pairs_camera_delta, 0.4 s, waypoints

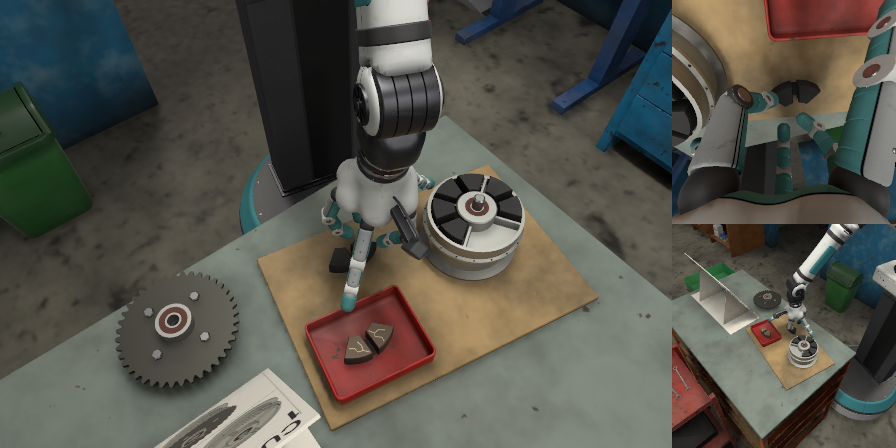R 43 9 710, -7 51 85, -84 -49 23, 33, tips 0 -25 147, 112 -37 130, 15 20 146, -15 20 146, -112 -36 130. Base. Camera 674, -4 -55 -83

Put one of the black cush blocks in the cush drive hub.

position x=+2 y=+20 z=+31 rotation rx=+0.1 ry=-0.5 rz=-0.6 grip=+1 index index_x=-1 index_y=+1 index_z=+0 middle middle_x=+0 middle_y=-1 middle_z=+0 ring ring_x=+0 ring_y=+0 ring_z=+0 little little_x=-2 little_y=-1 little_z=-2 | base forward=+0 left=+0 turn_left=+0.0
